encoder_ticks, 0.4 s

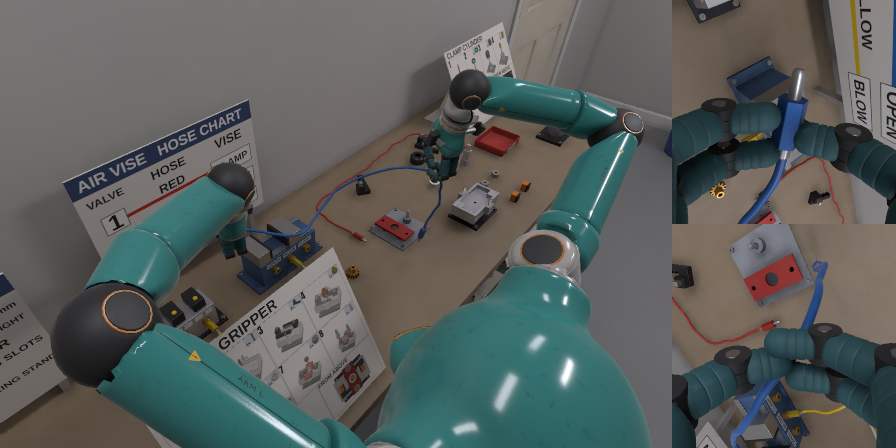R joints 92 112 -46 125 -74 96 66, 375 -390 283, 27 -12 -95, -86 40 -30, 0, tips 0 -4 130, 12 -2 129, -12 8 132. L joints 143 55 -107 101 -79 55 51, 561 43 275, 49 -18 -85, 78 -33 53, 6, tips 0 14 130, 12 -10 131, -12 -9 131. Torso joints 447. Base. Camera -28 376 884, 50 -55 -67, -74 -67 -1
3100,3322,1520,3467,1205,3135,2795,0,0,-4,130,12,-2,129,-12,8,132,3678,2674,825,3194,1151,2673,2630,6,0,14,130,12,-10,131,-12,-9,131,447,0,0,2048

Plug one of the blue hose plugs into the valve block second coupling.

3100,3322,1520,3467,1205,3135,2795,0,0,6,123,12,-7,126,-12,-3,126,3678,2674,825,3194,1151,2673,2630,0,0,-7,115,12,8,120,-12,7,120,447,0,0,2048
